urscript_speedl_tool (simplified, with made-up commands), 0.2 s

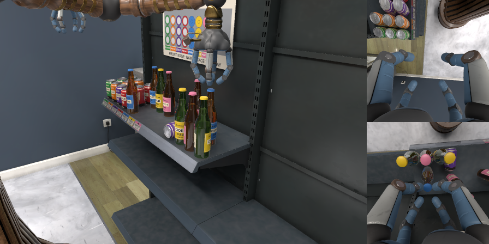R 105 236 994, 0 100 0, 24 0 97, 39, tips 0 -30 178, 29 0 179, 0 29 179, -29 0 179. L -614 99 1544, 0 100 0, -7 0 -100, 100, tips 0 60 179, 59 0 179, 0 -60 179, -59 0 179. Base. Camera 502, 0 38 92, 100 -1 0

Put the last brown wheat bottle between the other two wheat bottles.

right: speedl(in_tool([-0.002, -0.001, 0.093, 0.00, 0.00, 0.00]), a=5)
right: rq_move(203)
right: set_thumb([0.000, 0.000, 0.000])
right: set_index([0.000, 0.000, 0.000])
right: set_middle([0.000, 0.000, 0.000])
right: set_ring([0.000, 0.000, 0.000])
left: speedl(in_tool([0.000, 0.000, 0.000, 0.00, 0.00, 0.00]), a=5)
left: rq_move(125)
left: set_thumb([0.000, 0.000, 0.000])
left: set_index([0.000, 0.000, 0.000])
left: set_middle([0.000, 0.000, 0.000])
left: set_ring([0.000, 0.000, 0.000])
set_base([0.000, 0.000, 0.00])
